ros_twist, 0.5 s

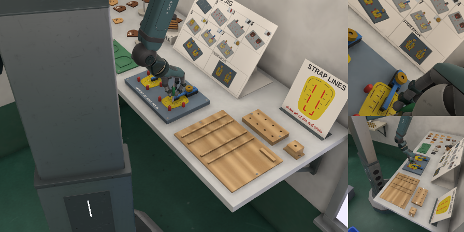R 194 -321 897, 0 0 -100, 35 -94 0, 2, tips 15 38 124, 24 53 125, 6 57 125. Base. Camera -922 -91 1823, 72 -15 -67, -19 -98 2

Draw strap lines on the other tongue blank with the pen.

twist: {linear: {x: 0.000, y: -0.001, z: -0.008}, angular: {x: 0.00, y: 0.00, z: 0.00}}
gripper: {position: 0.000}
thumb: {thumb_x: 0.000, thumb_y: 0.000, thumb_z: 0.000}
index: {index_x: 0.000, index_y: 0.000, index_z: 0.000}
middle: {middle_x: 0.000, middle_y: 0.000, middle_z: 0.000}
cmd_vel: {linear: {x: 0.000, y: 0.000}, angular: {z: 0.000}}
